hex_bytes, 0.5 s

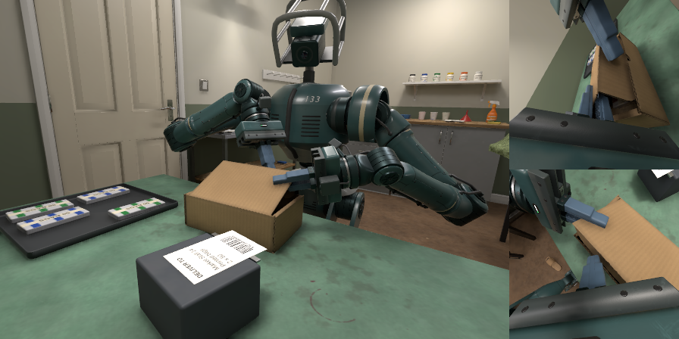R 40 155 619, 26 84 -47, -87 -1 -49, 0. L 54 162 546, -98 20 7, 21 93 30, 7. Base. Camera 1070, 0 24 97, 100 -2 0

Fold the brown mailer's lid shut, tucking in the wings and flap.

89F9F778180480A80EFFF800800800800800800FFF800800800
